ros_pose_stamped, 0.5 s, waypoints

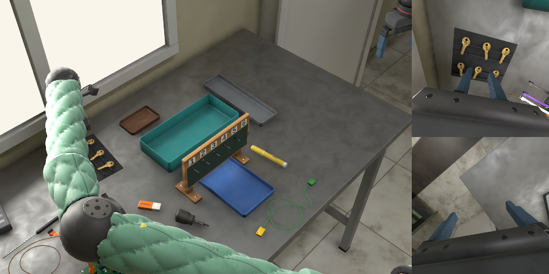R 734 -336 243, 0 0 -100, 0 100 0, 110. L 906 608 93, 0 0 -100, -97 -24 0, 36. Base. Camera -135 668 1093, 64 -28 -71, -41 -91 -1
right_pose: {position: {x: 0.7340, y: -0.3357, z: 0.2430}, orientation: {x: 0.000, y: -1.000, z: 0.001, w: 0.001}}
right_gripper: {position: 0.1100}
left_pose: {position: {x: 0.9062, y: 0.6081, z: 0.0929}, orientation: {x: -0.789, y: 0.614, z: 0.000, w: 0.001}}
left_gripper: {position: 0.0356}
base: {forward: 0.0000, left: 0.0000, turn_left: 0.000}

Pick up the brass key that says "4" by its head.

right_pose: {position: {x: 0.7332, y: -0.3354, z: 0.2437}, orientation: {x: 0.000, y: -1.000, z: 0.001, w: 0.000}}
left_pose: {position: {x: 0.8453, y: 0.6110, z: 0.0517}, orientation: {x: -0.786, y: 0.618, z: 0.001, w: 0.001}}
base: {forward: 0.0001, left: 0.0000, turn_left: 0.000}
